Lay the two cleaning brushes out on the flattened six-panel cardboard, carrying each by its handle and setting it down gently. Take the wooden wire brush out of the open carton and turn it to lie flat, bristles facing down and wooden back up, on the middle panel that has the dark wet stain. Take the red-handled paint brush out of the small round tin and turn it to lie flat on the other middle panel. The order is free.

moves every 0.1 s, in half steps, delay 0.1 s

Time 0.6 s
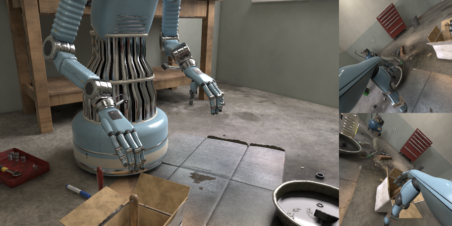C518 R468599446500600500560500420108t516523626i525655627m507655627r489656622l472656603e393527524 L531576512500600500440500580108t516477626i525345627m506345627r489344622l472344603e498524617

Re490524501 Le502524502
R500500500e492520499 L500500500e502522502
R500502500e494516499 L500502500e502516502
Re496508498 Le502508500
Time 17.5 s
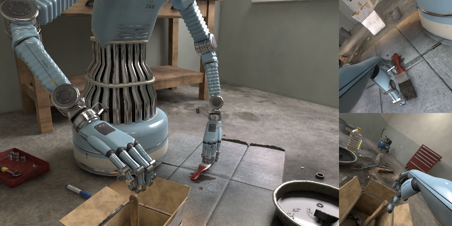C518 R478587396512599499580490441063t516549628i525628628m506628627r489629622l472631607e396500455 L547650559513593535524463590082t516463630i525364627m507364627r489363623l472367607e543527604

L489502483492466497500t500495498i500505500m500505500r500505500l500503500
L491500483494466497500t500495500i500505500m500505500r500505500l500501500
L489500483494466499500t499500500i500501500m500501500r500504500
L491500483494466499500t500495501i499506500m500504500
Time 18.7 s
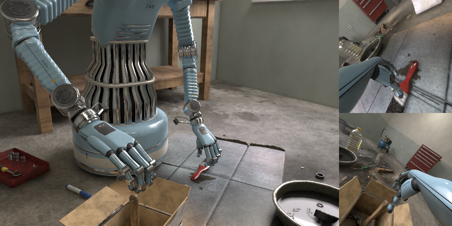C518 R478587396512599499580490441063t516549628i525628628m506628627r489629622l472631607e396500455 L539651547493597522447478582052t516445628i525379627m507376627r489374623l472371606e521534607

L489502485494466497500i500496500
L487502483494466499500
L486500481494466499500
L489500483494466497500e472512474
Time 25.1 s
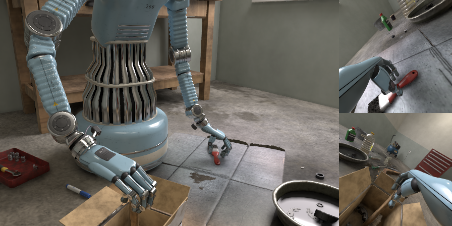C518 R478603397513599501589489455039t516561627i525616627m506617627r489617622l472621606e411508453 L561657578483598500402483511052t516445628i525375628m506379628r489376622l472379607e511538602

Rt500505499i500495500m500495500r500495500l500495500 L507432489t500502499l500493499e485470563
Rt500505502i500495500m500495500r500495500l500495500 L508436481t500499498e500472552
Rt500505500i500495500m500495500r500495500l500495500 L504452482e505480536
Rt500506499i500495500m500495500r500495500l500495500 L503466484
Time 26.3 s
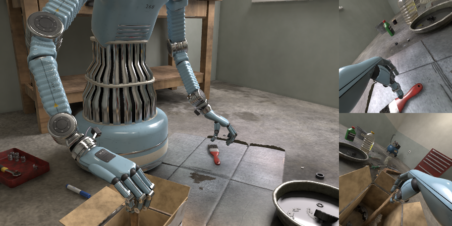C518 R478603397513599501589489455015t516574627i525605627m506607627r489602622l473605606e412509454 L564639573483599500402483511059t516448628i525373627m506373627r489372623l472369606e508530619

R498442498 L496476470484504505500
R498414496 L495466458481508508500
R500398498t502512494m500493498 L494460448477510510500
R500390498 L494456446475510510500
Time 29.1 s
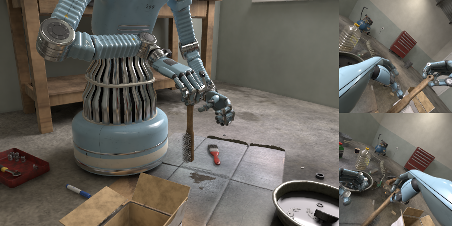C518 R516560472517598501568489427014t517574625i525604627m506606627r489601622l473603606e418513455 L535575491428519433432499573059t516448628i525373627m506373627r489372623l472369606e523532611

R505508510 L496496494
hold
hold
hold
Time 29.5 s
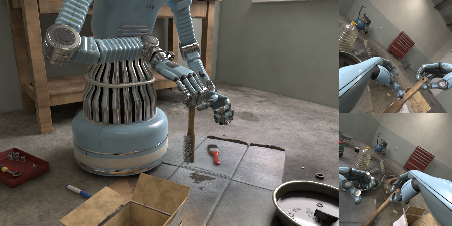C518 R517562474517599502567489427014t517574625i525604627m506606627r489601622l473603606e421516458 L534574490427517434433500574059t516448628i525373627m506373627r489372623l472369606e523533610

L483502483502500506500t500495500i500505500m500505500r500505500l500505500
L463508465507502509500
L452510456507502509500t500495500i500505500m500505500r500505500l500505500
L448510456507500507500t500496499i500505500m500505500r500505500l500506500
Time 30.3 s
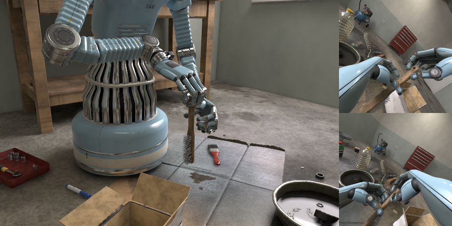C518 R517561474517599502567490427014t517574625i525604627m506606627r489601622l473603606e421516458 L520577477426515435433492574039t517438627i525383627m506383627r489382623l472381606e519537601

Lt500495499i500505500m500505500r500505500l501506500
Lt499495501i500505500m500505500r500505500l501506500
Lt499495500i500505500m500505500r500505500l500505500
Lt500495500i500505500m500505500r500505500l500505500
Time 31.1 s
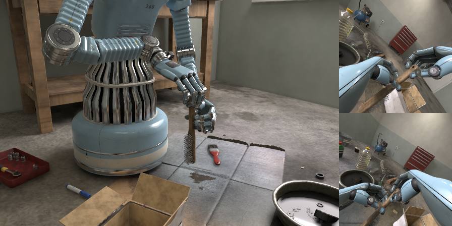C518 R517561474517598502567489427014t517574625i525604627m506606627r489601622l473603606e421516458 L519577477426515435433492574018t516429628i525394627m506394627r489395623l472395606e518537601

Lt501491498i499503499m500500499
Lt501485496i499506498m500501499r500502499
Rt501508497i499493498m500495498 Lt501485496i499508498m499503499r500503499
Rt500503499i500498499m500498499 Lt501486496i499509498m500505499l500501500
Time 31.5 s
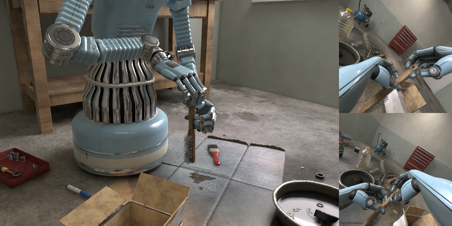C518 R517561474517598502567489427014t517574625i525604627m506606627r489601622l473603606e421516458 L519577477426515435433492574016t516427628i525396627m507395627r489396623l472396606e518537601

Rt500499500i500501500m500501500r500501500l500501500 Lt501486494r500503499
R498496500t500497500i500503500m500503500r500504500l500504500
R498492500t500496502i500505500m500505500r500506500l500506500 L500502502
R498476496t500485501i500517500m500516500r500514501l501513500 L502522506504502498500
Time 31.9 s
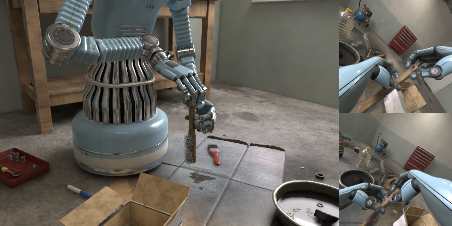C518 R517561474517598502567490427019t517572626i526607627m506608627r489603622l473605607e421516458 L519577477426515435433492574015t516427627i525396627m507396627r489396622l472397606e518537601

R493460491t500482502i499525499m500521500r500521501l501519500 L503542512507504491500
R476460476500504504500t500484501i499520500m500516500l500517499 L503542516511506483500
R456470459499506510500t499488502i499508500r500514499l500511499e472458474 L502538520516508477500
R442490453499508512500t500497500i500499501m500501500l499508499e458452475 L502536520520510472500
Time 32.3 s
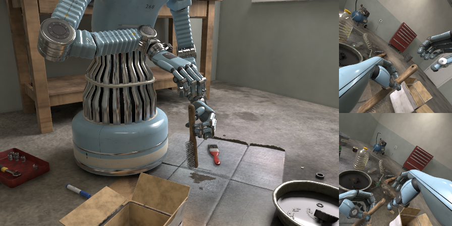C518 R513554470515599502566491426061t516552630i525631627m507628627r489624623l473625606e419513455 L520586480426527439435493576015t516427627i525396627m507396627r489396622l472397606e519537600

R436506449499508514500t500499498i500497500e448454482 L502534520520510470500
R436514449499508514500e449456488 L501534518520510470500
R440512453499508512500l500501500e455458490 L501536518520510472500
R453510464499506510500e465466495 L500536518520510472500
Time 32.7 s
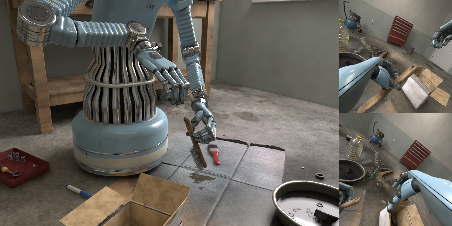C518 R499555459505600500562497422062t516550628i525628627m507628627r489629622l472631606e408502451 L521595485430551450440495580015t516427627i525396627m507396627r489396622l472397606e525535602

R468508475499504508500e478478498 L498540518520510472500
R481504486 L496542518520510472500
R492502495500502502500 L494544519520510472500
R498498500 L491544517518510470500
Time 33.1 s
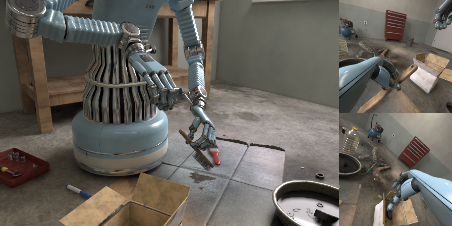C518 R492557454501600500560499420062t516550628i525628627m507628627r489629622l472631606e402496450 L520606490440572464445495583015t516427627i525396627m507396627r489396622l472397606e529534602

L489548517520510470500
R500500500 L485550517520510472500
L485552517520510472500e500506478
L483554515520510472500
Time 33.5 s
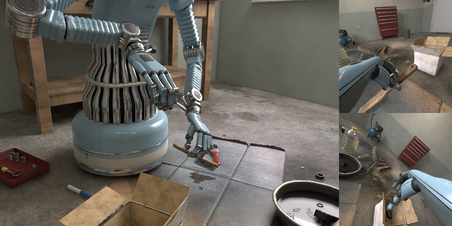C518 R492556454500600500560500420062t516550628i525628627m507628627r489629622l472631606e402496450 L518618494455587480450495587015t516427627i525396627m507396627r489396622l472397606e528535599

L483556515520510470500
L481558516520510470500
L479558516520510472500
L479562516520510472500
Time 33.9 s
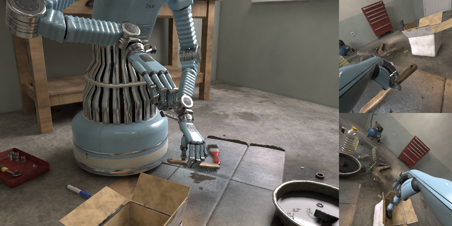C518 R492556454500600500560500420062t516550628i525628627m507628627r489629622l472631606e402496450 L515631498475597496456492589015t516427627i525396627m507395627r489396622l472397606e524538593

L481566516520510472500e462516457
L487568511514508479500e462514449
L491568507509504485500e461512441
L494560504505502492500e469508436
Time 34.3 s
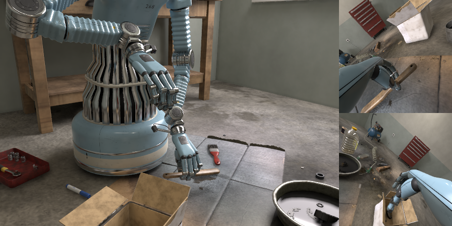C518 R492556454500600500560500420062t516550628i525628627m507628627r489629622l472631606e402496450 L513647502493599509460489591015t516427627i525396627m507395627r489396622l472397606e515542584

L496550502
L498534500
L500522500
hold
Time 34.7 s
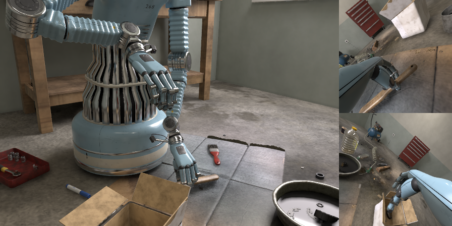C518 R492556454500600500560500420062t516550628i525628627m507628627r489629622l472631606e402496450 L512657502495599511460489591015t516427627i525396627m507395627r489397622l472397606e510543570

L500504500
hold
hold
L500498500t501490497i499506499m500503499r500501500
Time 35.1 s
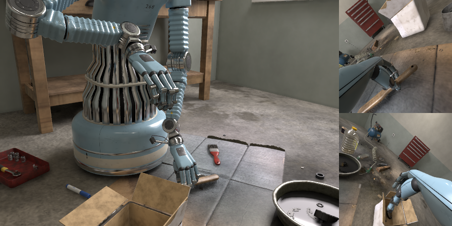C518 R492556454500600500560500420062t516550628i525628627m507628627r489629622l472631606e402496450 L512658502496599511460488591015t516427627i525395627m507396627r489397622l472397606e510543567

Lt500497499i500502500m500501500
L500498502t500501500i500499500m500499500r500499500l500499500
L500496500t500503500i500497500m500497500r500497500l500496500
L500482500t500504502i500495500m500495500r500495500l500494500
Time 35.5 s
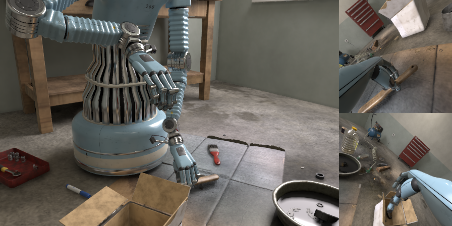C518 R492556454500600500560500420062t516550628i525628627m507628627r489629622l472631606e402496450 L512657503495599511460488591018t516429627i525394627m507395627r489396622l472397606e510543568

L500466500t500514500i500483500m500483500r500485501l501483500
L502444502t501520500i500473500m500481502r500475501l500474501
L506424503t500521499i500479500m500481501l501478500
L515412513t500513499m500488499r500486499l500488499e537486585
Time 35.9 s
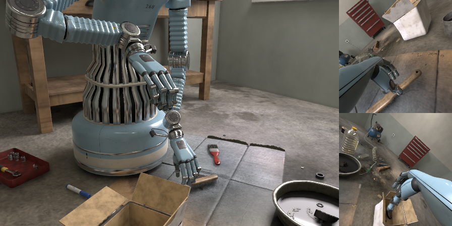C518 R492556454500600500560500420062t516550628i525628627m507628627r489629622l472631606e402496450 L513648502495599511460488591053t516444628i525373628m507377628r489376623l472374607e510543579

L522406520500500500500t500506499l500494499e557478580
L524404528r500498500e560472573
L525408530e557468563
L522424524
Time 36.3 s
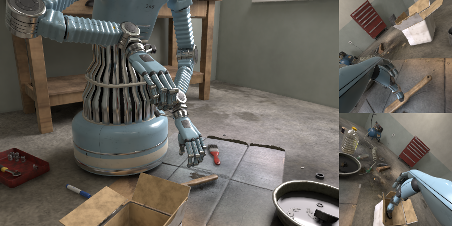C518 R492556454500600500560500420062t516550628i525628627m507628627r489629622l472631606e402496450 L518626507495599511460488591070t516454628i525368628m507368627r489367622l472365606e520538597

L518444519
L511470511
hold
hold
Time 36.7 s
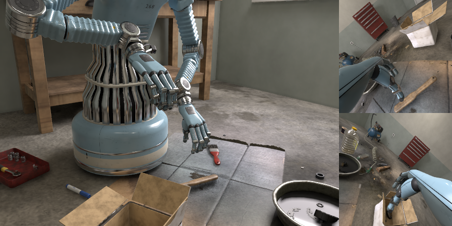C518 R492556454500600500560500420062t516550628i525628627m507628627r489629622l472631606e402496450 L521616510495599511460488591070t516454628i525368628m507368627r489367623l472365606e528533605

hold
hold
hold
hold
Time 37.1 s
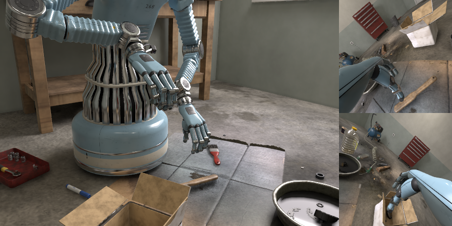C518 R492556454500600500560500420062t516550628i525628627m507628627r489629622l472631606e402496450 L521616510495599511460488591070t516454628i525368628m507368627r489367623l472365606e528533605

hold
hold
hold
hold
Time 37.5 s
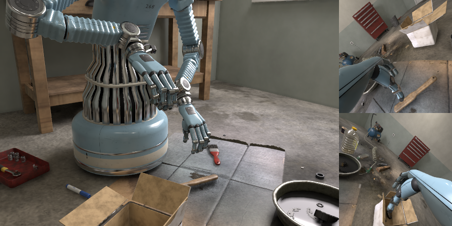C518 R492556454500600500560500420062t516550628i525628627m507628627r489629622l472631606e402496450 L521616510495599511460488591070t516454628i525368628m507368627r489367623l472365606e528533605

hold
hold
hold
hold
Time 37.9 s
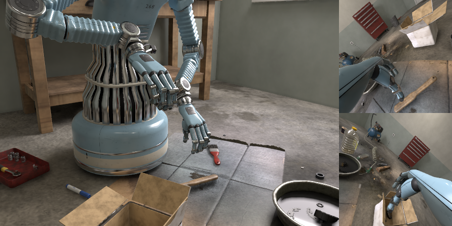C518 R492556454500600500560500420062t516550628i525628627m507628627r489629622l472631606e402496450 L521616510495599511460488591070t516454628i525368628m507368627r489367623l472365606e528533605

hold
hold
hold
hold
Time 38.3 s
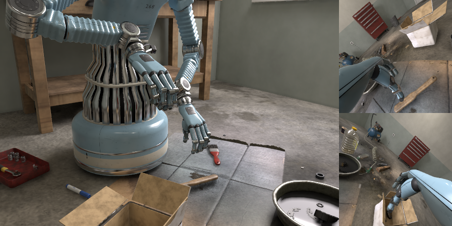C518 R492556454500600500560500420062t516550628i525628627m507628627r489629622l472631606e402496450 L521616510495599511460488591070t516454628i525368628m507368627r489367623l472365606e528533605

done
